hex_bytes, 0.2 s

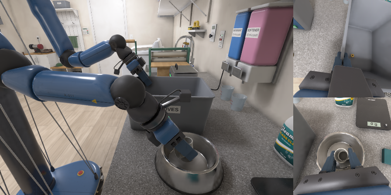R 100 288 295, 64 77 5, 22 -12 -97, 39. L 4 220 656, 60 79 -12, -13 -5 -99, 8. Camera 352, -1 42 91, 100 2 0

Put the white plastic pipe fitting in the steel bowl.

77C7E489B7EB7F981FB16800800800800800800FFF
